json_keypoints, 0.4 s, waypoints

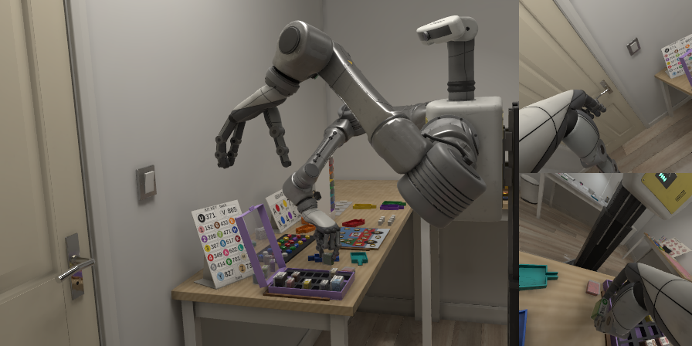R 455 -155 60, 0 0 -100, -89 45 0, 18, tips 15 26 134, 16 72 135, 7 48 68, -11 46 60. L 394 515 455, 0 0 -100, -100 0 0, 104, tips 9 10 133, 25 -112 135, 7 -113 135, -11 -113 131. Base. Camera -41 1554 609, 38 -91 -16, -93 -37 -6
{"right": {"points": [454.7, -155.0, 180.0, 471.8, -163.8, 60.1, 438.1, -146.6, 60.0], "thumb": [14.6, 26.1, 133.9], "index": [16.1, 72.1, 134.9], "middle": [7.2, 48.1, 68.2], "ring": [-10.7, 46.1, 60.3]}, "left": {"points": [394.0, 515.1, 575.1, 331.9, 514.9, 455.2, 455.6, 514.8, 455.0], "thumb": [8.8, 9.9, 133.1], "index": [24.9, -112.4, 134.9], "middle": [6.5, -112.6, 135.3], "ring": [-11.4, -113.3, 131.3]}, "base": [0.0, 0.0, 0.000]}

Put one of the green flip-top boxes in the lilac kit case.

{"right": {"points": [446.3, -120.1, 205.6, 461.9, -136.4, 87.1, 444.2, -121.6, 85.0], "thumb": [15.4, 39.1, 130.8], "index": [18.4, 60.9, 131.7], "middle": [7.2, 48.1, 68.1], "ring": [-10.6, 45.4, 60.5]}, "left": {"points": [393.9, 515.1, 575.0, 331.8, 515.0, 455.1, 455.5, 514.9, 454.9]}, "base": [-0.1, 0.2, 0.000]}
